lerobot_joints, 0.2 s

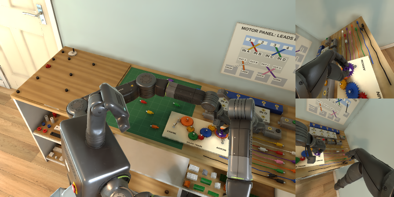R joints 122 42 -73 88 -101 97 -136, 565 -218 323, 0 0 -100, 100 0 0, 96, tips 15 -12 123, 21 106 124, 4 106 125, -13 107 122, -28 104 102. L joints 105 2 -91 55 80 -58 25, 666 -83 95, -1 0 -100, -85 53 1, 8, tips 15 -34 124, 24 -57 125, 6 -58 126, -10 -43 56, -22 -42 51. Torso joints 181. Base. Camera -47 -501 1058, 37 59 -72, 87 -49 4
{"right_j1.pos": 121.9, "right_j2.pos": 41.5, "right_j3.pos": -72.5, "right_j4.pos": 87.9, "right_j5.pos": -101.3, "right_j6.pos": 97.1, "right_j7.pos": -135.9, "right_grip.pos": 100, "right_thumb_x.pos": 14.9, "right_thumb_y.pos": -12.0, "right_thumb_z.pos": 123.1, "right_index_x.pos": 21.1, "right_index_y.pos": 105.6, "right_index_z.pos": 124.2, "right_middle_x.pos": 3.9, "right_middle_y.pos": 106.3, "right_middle_z.pos": 125.3, "right_ring_x.pos": -12.6, "right_ring_y.pos": 106.7, "right_ring_z.pos": 121.6, "right_little_x.pos": -28.1, "right_little_y.pos": 104.4, "right_little_z.pos": 102.2, "left_j1.pos": 104.6, "left_j2.pos": 2.1, "left_j3.pos": -91.3, "left_j4.pos": 54.9, "left_j5.pos": 80.3, "left_j6.pos": -57.9, "left_j7.pos": 25.1, "left_grip.pos": 8, "left_thumb_x.pos": 14.9, "left_thumb_y.pos": -34.3, "left_thumb_z.pos": 124.4, "left_index_x.pos": 23.8, "left_index_y.pos": -57.1, "left_index_z.pos": 125.3, "left_middle_x.pos": 6.0, "left_middle_y.pos": -57.8, "left_middle_z.pos": 125.6, "left_ring_x.pos": -10.5, "left_ring_y.pos": -43.0, "left_ring_z.pos": 55.9, "left_little_x.pos": -21.9, "left_little_y.pos": -41.8, "left_little_z.pos": 51.1, "t1.pos": 180.8, "forward.pos": 0.0, "left.pos": 0.0, "turn_left.pos": 0.0}

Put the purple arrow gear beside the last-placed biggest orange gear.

{"right_j1.pos": 121.9, "right_j2.pos": 41.4, "right_j3.pos": -72.6, "right_j4.pos": 87.9, "right_j5.pos": -101.3, "right_j6.pos": 97.1, "right_j7.pos": -135.8, "right_grip.pos": 100, "right_thumb_x.pos": 14.9, "right_thumb_y.pos": -12.0, "right_thumb_z.pos": 123.1, "right_index_x.pos": 21.1, "right_index_y.pos": 105.6, "right_index_z.pos": 124.3, "right_middle_x.pos": 3.9, "right_middle_y.pos": 106.3, "right_middle_z.pos": 125.3, "right_ring_x.pos": -12.6, "right_ring_y.pos": 106.7, "right_ring_z.pos": 121.6, "right_little_x.pos": -28.2, "right_little_y.pos": 104.3, "right_little_z.pos": 102.2, "left_j1.pos": 103.4, "left_j2.pos": -3.1, "left_j3.pos": -91.9, "left_j4.pos": 47.5, "left_j5.pos": 80.6, "left_j6.pos": -56.1, "left_j7.pos": 23.2, "left_grip.pos": 0, "left_thumb_x.pos": 14.3, "left_thumb_y.pos": -42.1, "left_thumb_z.pos": 122.2, "left_index_x.pos": 23.4, "left_index_y.pos": -55.1, "left_index_z.pos": 124.7, "left_middle_x.pos": 5.7, "left_middle_y.pos": -52.0, "left_middle_z.pos": 123.3, "left_ring_x.pos": -10.7, "left_ring_y.pos": -43.3, "left_ring_z.pos": 55.6, "left_little_x.pos": -21.2, "left_little_y.pos": -40.9, "left_little_z.pos": 51.9, "t1.pos": 181.1, "forward.pos": 0.0, "left.pos": -0.1, "turn_left.pos": 0.0}
